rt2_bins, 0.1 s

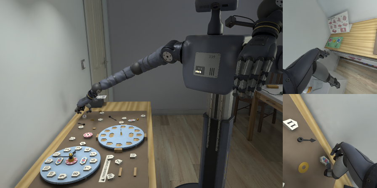R 329 -787 47, -17 -25 -95, 82 -57 0, 18, tips 17 24 107, 17 70 108, 6 44 74, -10 40 66, -21 39 60. L 476 268 456, 0 0 -100, -100 0 0, 96, tips 15 12 123, 21 -106 124, 4 -106 125, -12 -107 122, -28 -104 102. Base. Camera 1042 403 607, -71 -64 -30, -66 75 -2

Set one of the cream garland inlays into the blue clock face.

0 127 128 126 128 128 128 207 128 128 128 128 128 128 128 128 128 128 128 128 128 128 128 128 128 128 128 128 128 0 128 128 128 128 128 128 128 128 128 128 128 128 128 128 128 128 128 128
